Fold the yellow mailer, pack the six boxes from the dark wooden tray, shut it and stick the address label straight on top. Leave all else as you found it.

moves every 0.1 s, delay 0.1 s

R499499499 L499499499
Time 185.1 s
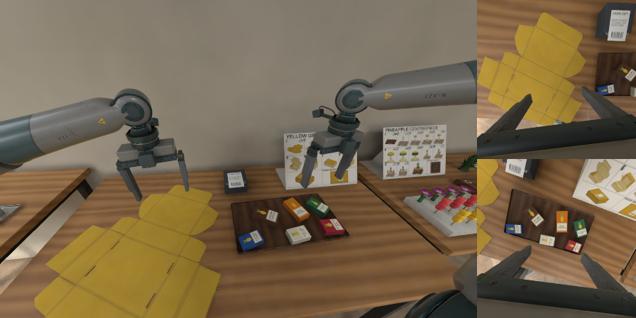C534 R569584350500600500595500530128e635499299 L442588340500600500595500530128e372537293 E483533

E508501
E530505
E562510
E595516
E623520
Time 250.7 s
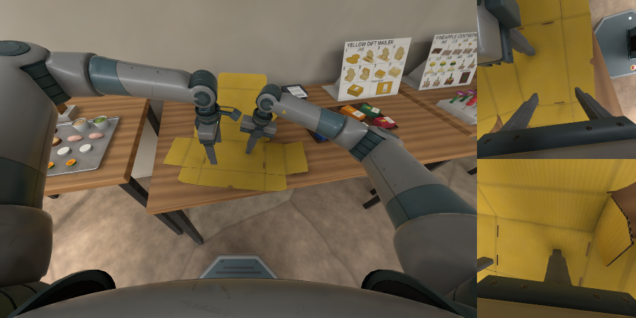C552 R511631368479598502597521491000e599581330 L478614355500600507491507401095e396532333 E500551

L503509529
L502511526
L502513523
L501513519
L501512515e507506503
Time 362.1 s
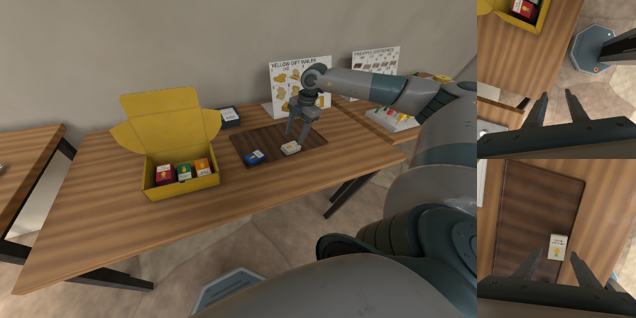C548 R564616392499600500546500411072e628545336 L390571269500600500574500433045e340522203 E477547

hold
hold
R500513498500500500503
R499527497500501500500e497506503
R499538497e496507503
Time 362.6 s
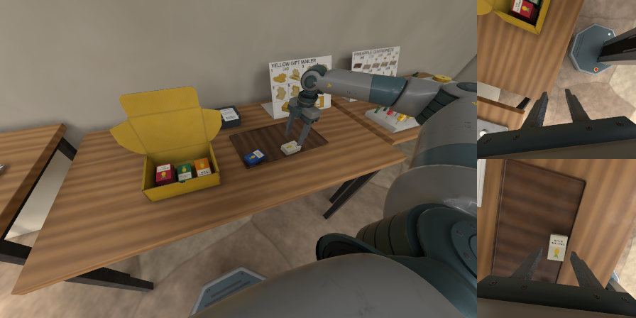C548 R564617392499600500546500411073e628545336 L390571269500600500574500433045e340522203 E477547

R499538498
R500527498
hold
hold
hold
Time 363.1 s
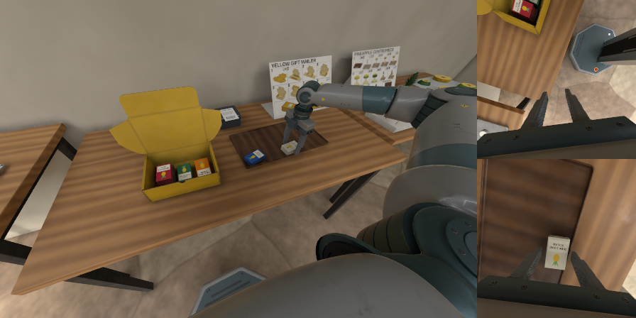C548 R563629391500600500546500411075e627547336 L390571269500600500574500433045e340522203 E477547

hold
R500499500500500500494
hold
hold
R500499499500500500494
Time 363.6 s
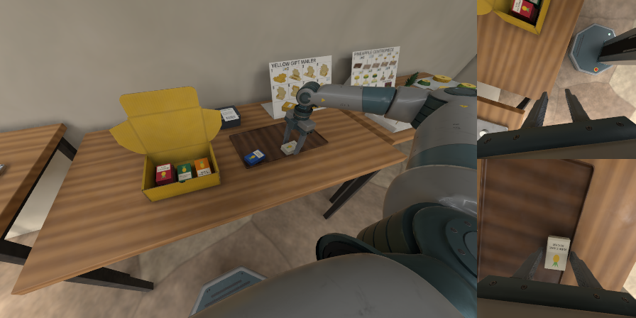C548 R563630391500600500546500411069e627548336 L390571269500600500574500433045e340522203 E477547

hold
R500499499500500500494
hold
R500499499500500500494
hold
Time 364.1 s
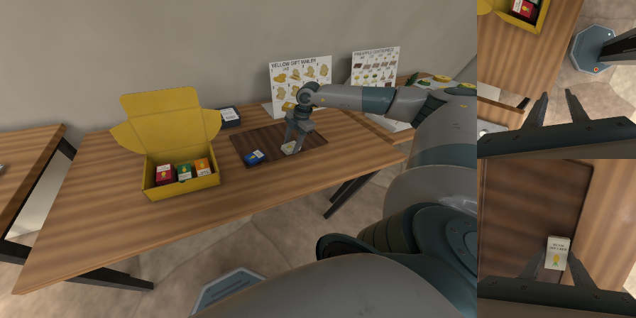C548 R563630391500600500546500411052e627548337 L390571269500600500574500433045e340522203 E477547

R500499499500500500494
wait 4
R500476499
R500453499
R498433499501498500500
R494428496500496499500
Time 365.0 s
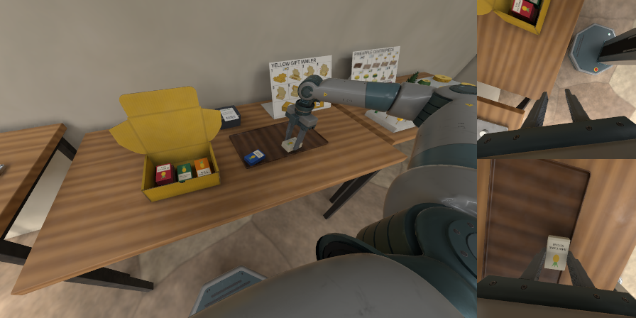C548 R563622391499600500546500411051e628546336 L390571269500600500574500433045e340522203 E477547

R481435492500488499500
R467447488500479499500e482481515
R455465484500471500500e475482520
R449479482500467500500
R446490480499465500500
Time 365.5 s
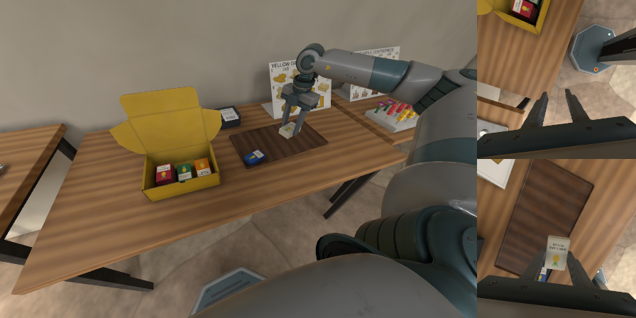C548 R553600388500600501565500424051e624539339 L390571269500600500574500433045e340522203 E477547

R445495480500465500500
R445498480500465500500
R445499480500465500500
R445499480500465501500
R444499479500465501500e457493523
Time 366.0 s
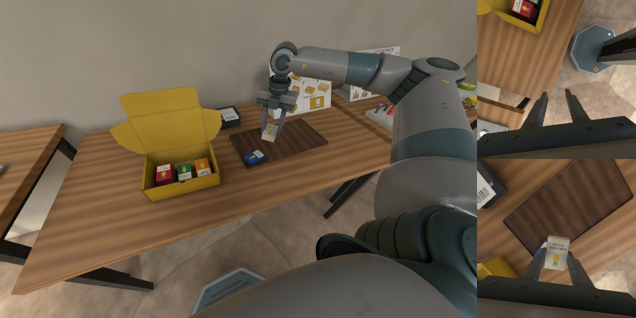C548 R531599380501600500593500463051e611536348 L390571269500600500574500433045e340522203 E477547

R440499478500466501500
R435499477500468500500
R431499477500473500500
R430499476500478500500
R429499476500483501500e433496519
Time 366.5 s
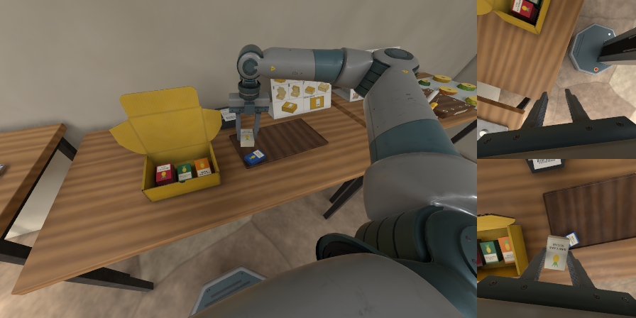C548 R506599372501600500600499506051e592534358 L390571269500600500574500433045e340522203 E477547

R429499476500486501500e430496516
R429499476500488501500e429494512
R429499476500490501500
R431503477500491501500
R437509479500492501500
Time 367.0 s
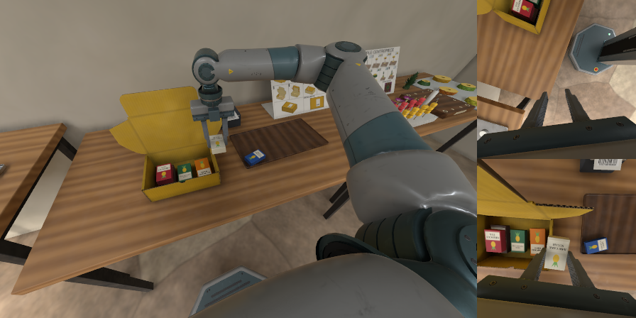C548 R478599363500600500597500524051e565532364 L390571269500600500574500433045e340522203 E477547

R455522485500494501500
R474536491
R490550496
R498558498
R501551499
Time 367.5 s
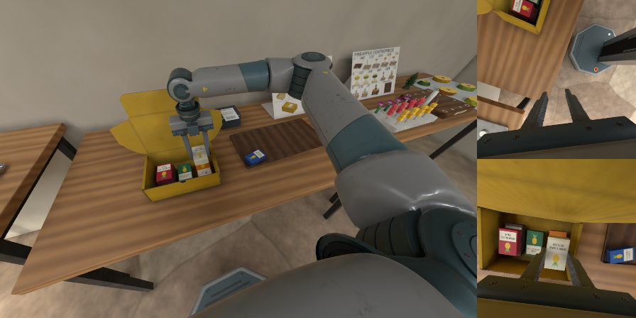C548 R463611358500600500595500530051e548538365 L390571269500600500574500433045e340522203 E477547

R501538499
R501521499
hold
hold
hold
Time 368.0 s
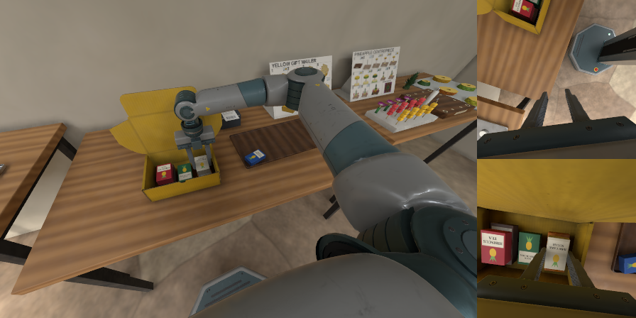C548 R463623358500600500595500530051e547547366 L390571269500600500574500433045e340522203 E477547

hold
R501499500
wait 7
R501499499500500500514
R501499499500500500507
hold
hold
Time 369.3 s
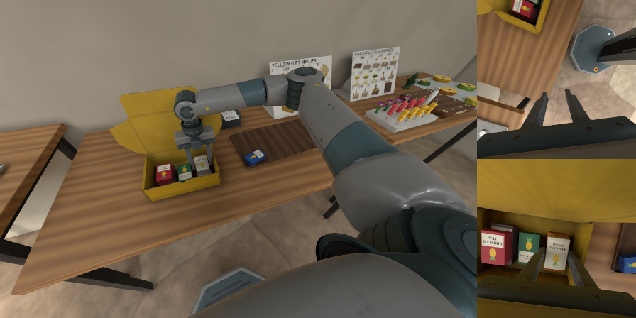C548 R463623358500600500595500530058e547546366 L390571269500600500574500433045e340522203 E477547

R501494499
R501474500
R502453500
R506437501501502500500
R513435502500507500506
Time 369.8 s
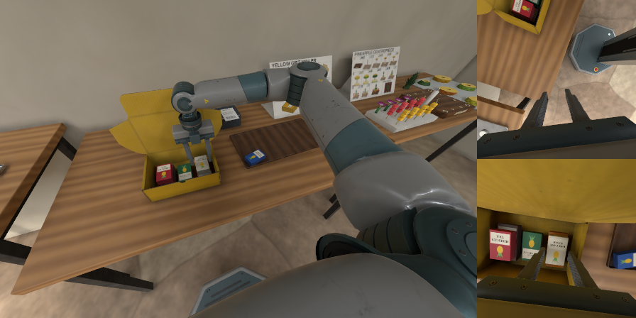C548 R463612358500600500595500530058e548540365 L390571269500600500574500433045e340522203 E477547

R528451507500516500500
R542470512500525500508
R552487515500531500500e549490497
R557495516500535500503
R558498516499536500500
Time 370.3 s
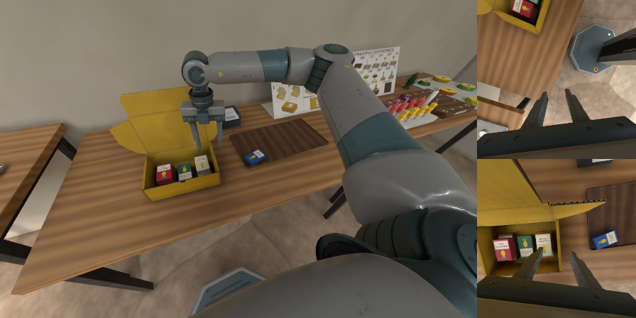C548 R476599362500600500600500503071e559533365 L390571269500600500574500433045e340522203 E477547

R558499516499536500500
R558499517500535500500
R558499517500535499500
R558499517500536499500
R558502516500536499500e550502484
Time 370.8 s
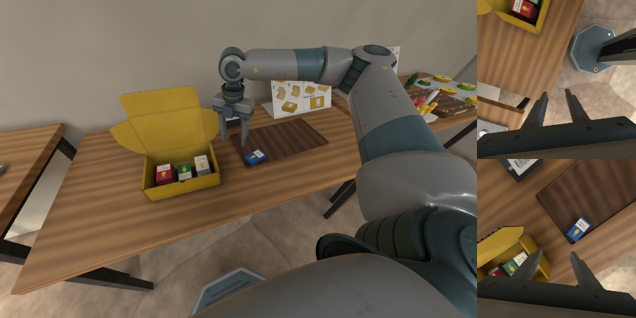C548 R498599369500600500590501456071e581533361 L390571269500600500574500433045e340522203 E477547

R557510516500535500500e547505483
R553521515500532500500
R539540511500524500500
R524551506
R510542502500506500500
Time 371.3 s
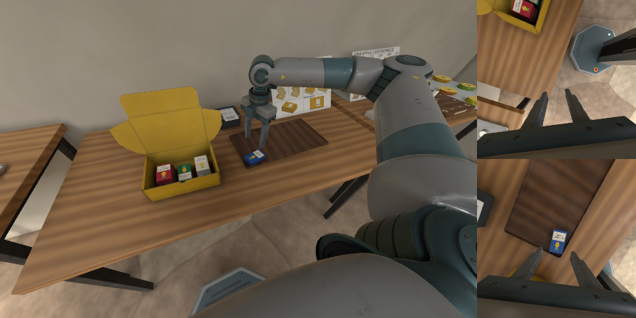C548 R518607375500600500563500422071e600537355 L390571269500600500574500433045e340522203 E477547

R504525500
hold
hold
hold
hold
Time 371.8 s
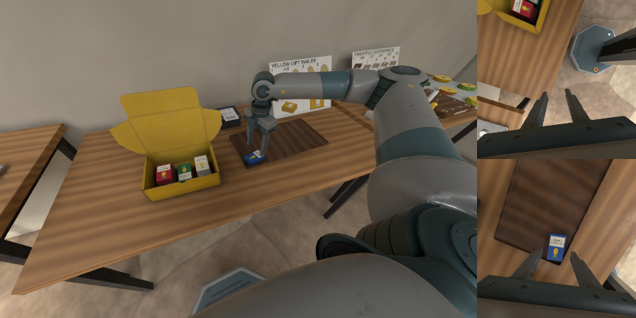C548 R520616375500600500560500420071e602542354 L390571269500600500574500433045e340522203 E477547

hold
R500501500
R500513501500501500500
R501527502
R501537502
R501537501e497515501
R500527499
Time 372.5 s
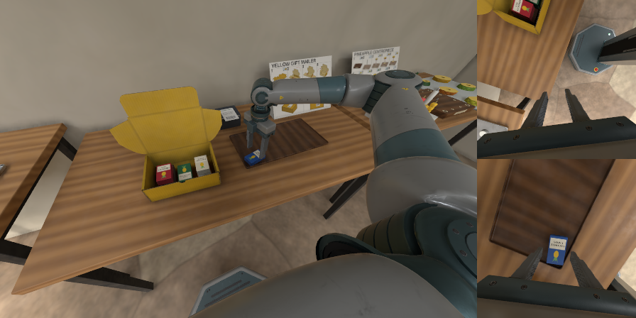C548 R520623376500600500560500420071e601545355 L390571269500600500574500433045e340522203 E477547

hold
R500505499
hold
hold
R501499500500500500494
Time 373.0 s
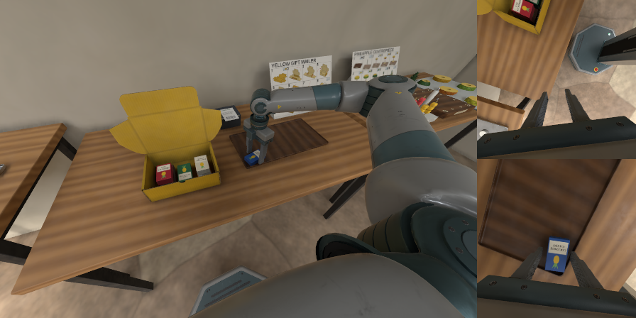C548 R519630376500600500560500420071e601548355 L390571269500600500574500433045e340522203 E477547

hold
hold
R501499499500500500494
hold
R501499499500500500494
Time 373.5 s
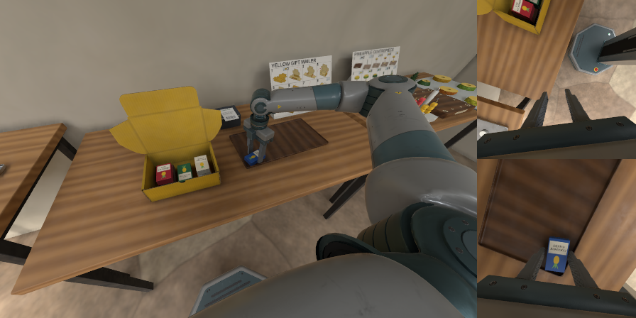C548 R519630376500600500560500420059e601548355 L390571269500600500574500433045e340522203 E477547

hold
R500499499500500500494
hold
R500500500500500500494
hold
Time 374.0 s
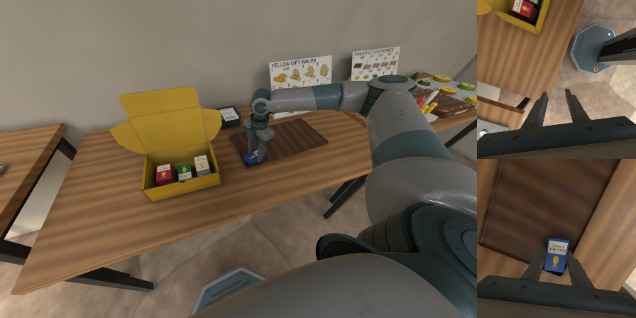C548 R519630376500600500560500420049e601548355 L390571269500600500574500433045e340522203 E477547

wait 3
R501477499
R501454499
R500435499501499500500
R498429497500497500500e500467498
R493435496500489500500
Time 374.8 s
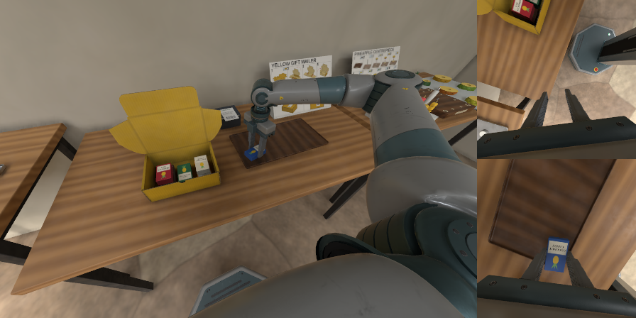C548 R520619376500600500560500420049e602543354 L390571269500600500574500433045e340522203 E477547

R488445495500480500500
R483463493500472500500
R480479492500468500500
R479491491500467499500
R477496491500467500500
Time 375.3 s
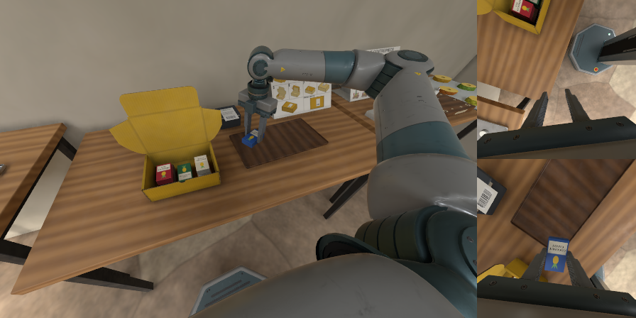C548 R515599374500600500579500438049e598534355 L390571269500600500574500433045e340522203 E477547

R466498488500469500500
R453499484500471500500e456496515
R441499481500474500500e443495517
R434499479500477500500e437495516
R432499477500479501500e432498514
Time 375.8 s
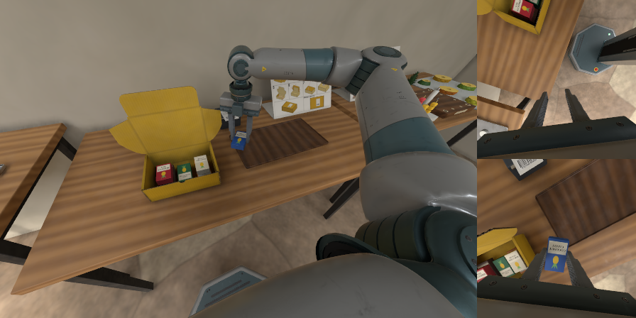C548 R500599370500600500597500476049e584533360 L390571269500600500574500433045e340522203 E477547

R431499476500480501500e432499511
R431499476500480501500e431498507
R431499477500480501500
R431499477501480501500
R432500477501480501500
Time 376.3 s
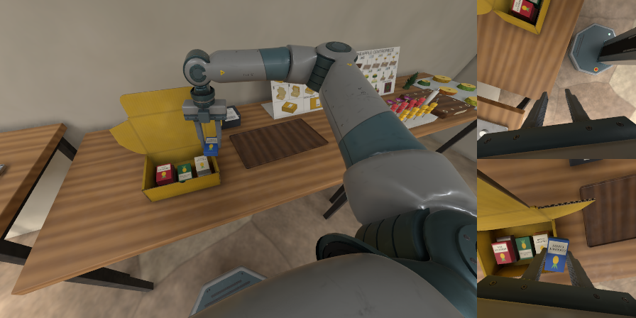C548 R470599360500600499600500507049e552532364 L390571269500600500574500433045e340522203 E477547

R436505478501481501500
R443512480500484501500
R460524486500489501500
R478535492
R492549496500497501500
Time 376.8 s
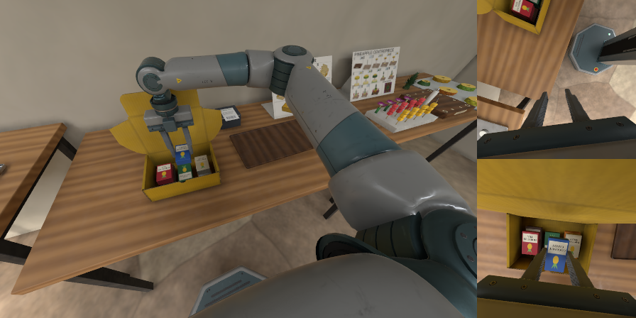C548 R448602353500600500596500528049e533534363 L390571269500600500574500433045e340522204 E477547

R499555499e494530501
R501549499e497528501
R501536499
R500520499
hold
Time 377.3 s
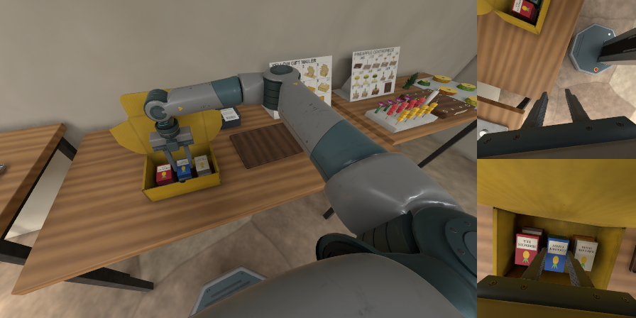C548 R446623352500600500595500531049e530547363 L390571269500600500574500432045e340522203 E477547

hold
hold
hold
R501499500
hold
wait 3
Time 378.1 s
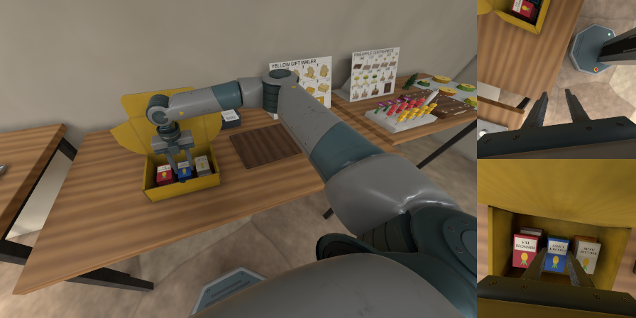C548 R446624353500600500595500531049e530547363 L390572269500600500574500433045e340522203 E477547

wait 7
R501499499500500500515
R501499499500500500507
hold
hold
R501497500
R501481500
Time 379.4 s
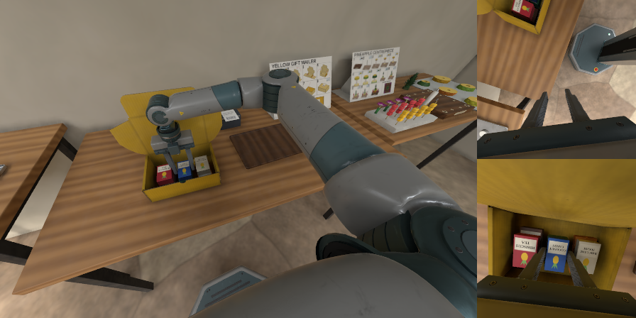C548 R446624352500600500595500531056e530547363 L390572269500600500574500433045e340522203 E477547

R501461500
R502444500
R503436498500501500500
R511437497500507500500
R520442495500515500496
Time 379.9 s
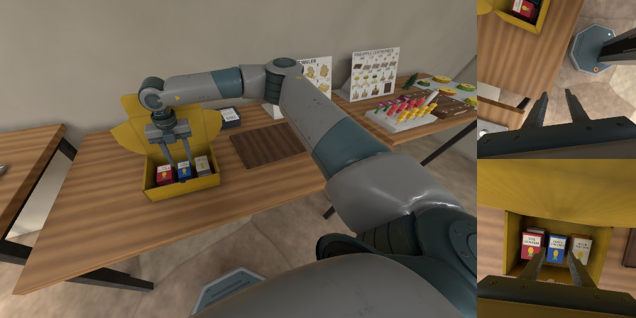C548 R446609353500600500595500530056e530539363 L390572269500600500574500433045e340522203 E477547

R530455494500523500500
R536467493500528500494
R539477492500531500500e533481501
R540481492500532499500e533481500
R540483491499533499500
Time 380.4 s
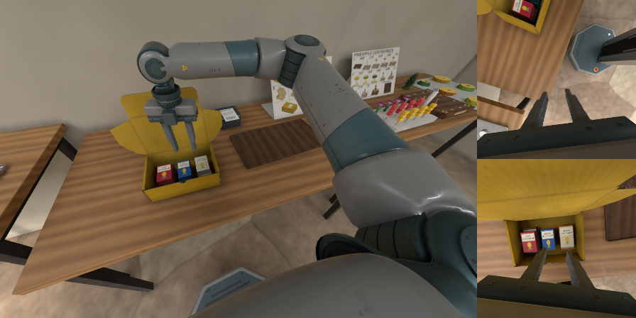C548 R456592350499600501600501502050e540528363 L390571269500600500574500433045e340522203 E477547

R540483491499533500496
R541483491499532500500
R541483492500532500500
R541483492499532500500
R539483492499532499500
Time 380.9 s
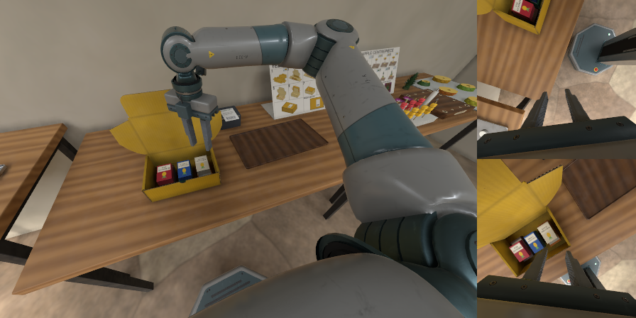C548 R473585347499600501589501454046e558520362 L390571269500600500574500433045e340523203 E477547

R529488493499524499500
R518493495500514499497
R508497498
hold
hold
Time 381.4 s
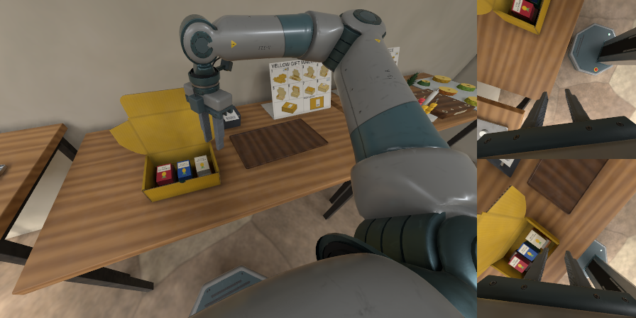C548 R481581345500600500574500433043e565518361 L390571269500600500574500433045e340523203 E477547

hold
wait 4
R503499500
hold
hold
hold
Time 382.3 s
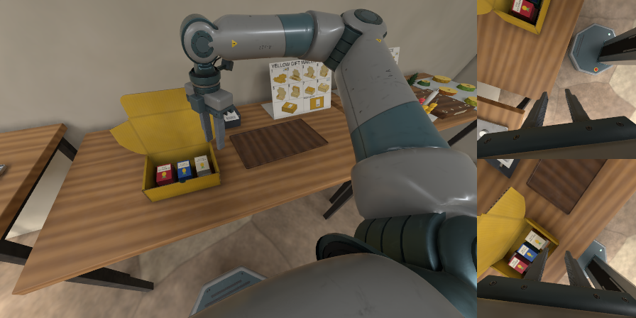C548 R482581345500600500574500433043e565518361 L390571269500600500574500433045e340523203 E477547

hold
E501500
E516494
E543485
E571475
E584471
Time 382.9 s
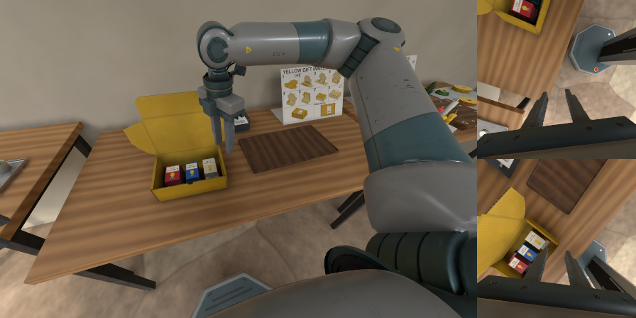C546 R493582346500600500567500426043e578518353 L394572279500600500567500426045e338523219 E482545

R501500499 E574474
E547483
hold
hold
hold
